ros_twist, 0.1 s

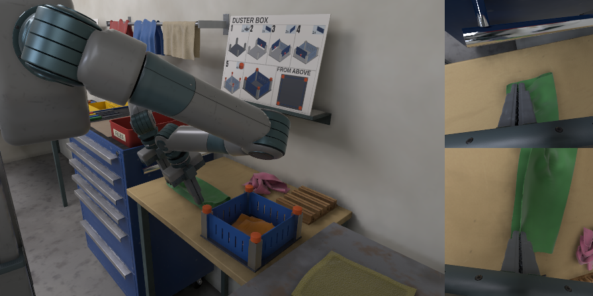R 456 -9 874, 37 2 -93, 92 6 38, 2. L 451 188 874, 37 2 -93, 93 7 37, 2. Base. Camera -32 -847 1428, 54 77 -36, 82 -57 1

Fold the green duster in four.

right_twist: {linear: {x: -0.018, y: -0.004, z: 0.002}, angular: {x: 0.00, y: 0.00, z: 0.00}}
right_gripper: {position: 0.005}
left_twist: {linear: {x: -0.009, y: 0.003, z: 0.010}, angular: {x: 0.00, y: 0.00, z: 0.00}}
left_gripper: {position: 0.003}
cmd_vel: {linear: {x: 0.000, y: 0.000}, angular: {z: 0.00}}
